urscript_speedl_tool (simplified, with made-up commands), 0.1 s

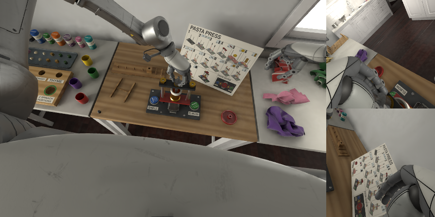R 439 425 349, -1 100 1, -44 -2 90, 37, tips 14 24 134, 25 77 135, 7 78 135, -11 43 71. L 65 525 373, 0 100 0, -89 0 46, 18, tips 16 -35 133, 26 -68 134, 6 -71 135, -11 -44 67. Base. Head 9 66. Camera 1579, 0 91 41, 100 0 0

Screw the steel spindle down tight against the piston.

right: speedl(in_tool([-0.004, -0.003, 0.001, 0.00, 0.00, 0.00]), a=5)
right: rq_move(163)
right: set_thumb([0.000, 0.000, 0.000])
right: set_index([0.000, 0.000, 0.000])
right: set_middle([0.000, 0.000, 0.000])
right: set_ring([0.000, 0.000, 0.000])
left: speedl(in_tool([-0.002, 0.005, 0.002, -0.01, -0.05, 2.07]), a=5)
left: rq_move(247)
left: set_thumb([0.000, 0.028, 0.020])
left: set_index([0.002, -0.011, 0.002])
left: set_middle([0.003, -0.012, 0.002])
left: set_ring([0.000, 0.002, -0.017])
set_base([0.000, 0.000, 0.00])
set_head([0.00, 0.00])
